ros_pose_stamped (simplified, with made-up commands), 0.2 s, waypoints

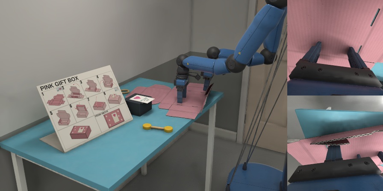R 416 -92 42, 15 -1 -99, 0 100 -1, 0. L 529 39 15, 0 0 -100, -1 100 0, 80. Base. Camera 95 1749 697, 34 -87 -35, -93 -36 -2
right_pose: {position: {x: 0.4162, y: -0.0918, z: 0.0415}, orientation: {x: -0.002, y: 0.997, z: -0.003, w: 0.074}}
right_gripper: {position: 0.0000}
left_pose: {position: {x: 0.5290, y: 0.0387, z: 0.0148}, orientation: {x: -0.003, y: 1.000, z: 0.000, w: 0.002}}
left_gripper: {position: 0.0796}
base: {forward: 0.0000, left: 0.0000, turn_left: 0.000}

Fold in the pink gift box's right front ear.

right_pose: {position: {x: 0.4133, y: -0.0873, z: 0.0382}, orientation: {x: -0.002, y: 0.997, z: -0.001, w: 0.071}}
right_gripper: {position: 0.0001}
left_pose: {position: {x: 0.5274, y: 0.0401, z: 0.0005}, orientation: {x: 0.000, y: 1.000, z: 0.000, w: -0.001}}
left_gripper: {position: 0.0800}
base: {forward: -0.0001, left: 0.0000, turn_left: 0.000}
